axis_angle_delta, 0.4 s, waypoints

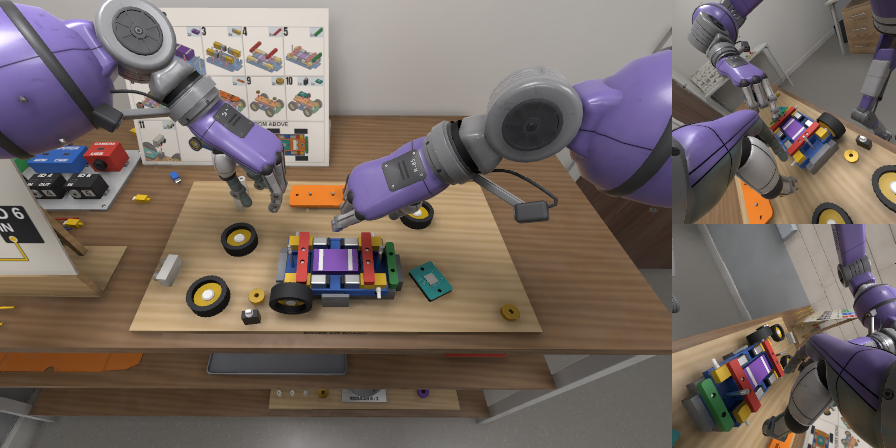R 459 -42 930, 39 15 -91, -29 96 3, 47, tips 15 4 124, 15 89 125, 6 44 74, -10 40 66. L 489 110 933, 0 0 -100, 26 97 0, 14, tips 16 -26 125, 15 -67 126, 7 -43 74, -10 -40 66. Base. Head 0 50. Camera 179 0 1255, 64 0 -77, 0 -100 0

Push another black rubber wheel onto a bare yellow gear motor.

right position: 8.9 -9.5 -4.4; rotation: 0.39 -0.85 0.34 28.5; gripper: 4.7; thumb: 0.0 0.0 0.0; index: 0.0 0.0 0.0; middle: 0.0 0.0 0.0; ring: 0.0 0.0 -0.1
left position: 0.1 0.1 -0.2; rotation: 0.41 0.09 -0.91 0.5; gripper: 1.3; thumb: 0.0 0.0 0.0; index: 0.0 0.0 -0.1; middle: 0.0 0.0 0.0; ring: 0.0 0.0 -0.1
